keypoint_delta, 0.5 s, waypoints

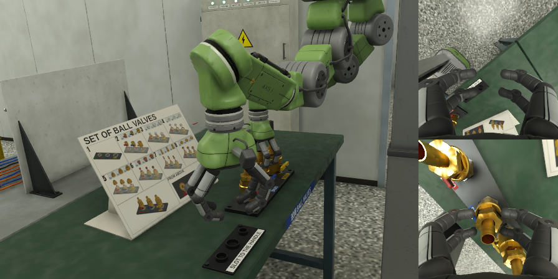R 128 444 1150, 0 100 0, -51 0 86, 41, tips 19 -29 131, 18 28 131, -18 28 130, -18 -28 131. L 13 311 593, 0 100 0, -94 0 -33, 37, tips 19 27 130, 18 -26 131, -18 -26 130, -18 26 131. Base. Camera 532, -2 29 96, 100 8 0

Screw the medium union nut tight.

R500500500493499510507499489t500506500i500492500m500492500r500507500 L500500500t500499500i500500500m500500500r500500500 B500500500
